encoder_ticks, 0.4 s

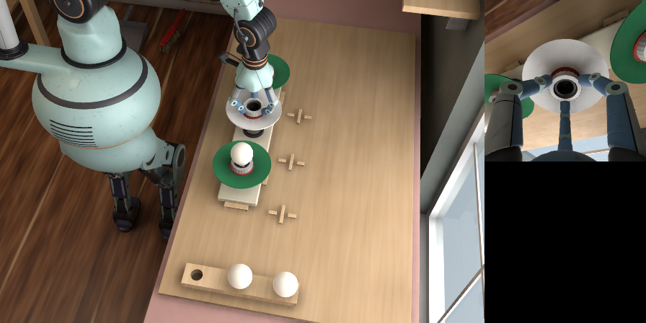R joints 97 33 118 14 30 -59, -78 -432 130, -1 0 -100, 63 -77 0, 47, tips 0 -31 146, 27 16 146, -27 15 146. Torso joints 283. Base. Camera -1001 -625 1187, 57 14 -81, 23 -97 -1
3154,2427,3394,2209,2389,1377,47,0,-31,146,27,16,146,-27,15,146,283,0,0,2048

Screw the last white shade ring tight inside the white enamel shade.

3156,2428,3394,2218,2389,1977,32,0,-12,139,3,2,135,-3,2,135,283,0,0,2048
